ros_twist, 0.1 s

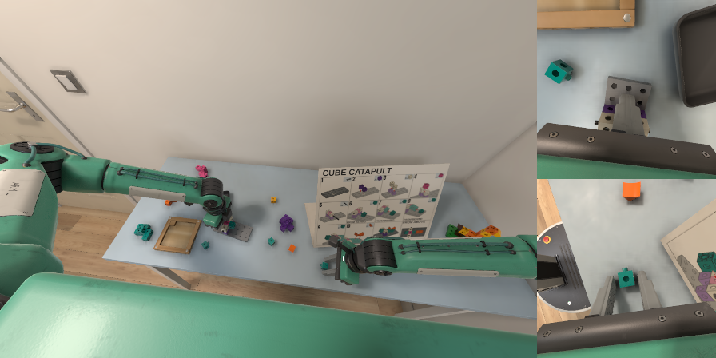R 342 -167 797, 8 41 -91, 98 -19 0, 32. L 454 221 802, 0 1 -100, 98 -21 0, 0. Base. Head 6 50. Camera 131 8 1486, 64 7 -77, 11 -99 0

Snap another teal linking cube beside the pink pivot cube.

right_twist: {linear: {x: 0.000, y: 0.000, z: 0.000}, angular: {x: 0.00, y: 0.00, z: 0.00}}
right_gripper: {position: 0.000}
left_twist: {linear: {x: 0.000, y: 0.000, z: 0.000}, angular: {x: 0.00, y: 0.00, z: 0.00}}
left_gripper: {position: 0.000}
cmd_vel: {linear: {x: 0.000, y: 0.000}, angular: {z: 0.00}}
head: {pan: 0.00, tilt: 0.00}
